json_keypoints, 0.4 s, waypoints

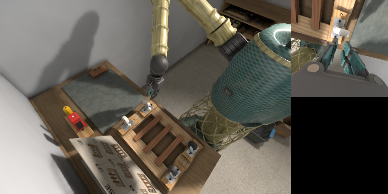R 573 -167 999, 2 0 -100, 42 -91 1, 20. Base. Camera 821 259 1652, -25 -52 -81, -94 33 8
{"arm": {"points": [571.0, -167.0, 1118.6, 565.0, -148.5, 998.5, 581.8, -184.9, 998.8]}, "base": [0.0, 0.0, 0.000]}

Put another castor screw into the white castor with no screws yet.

{"arm": {"points": [631.4, -241.9, 1125.9, 625.0, -223.7, 1005.8, 641.8, -260.2, 1006.1]}}
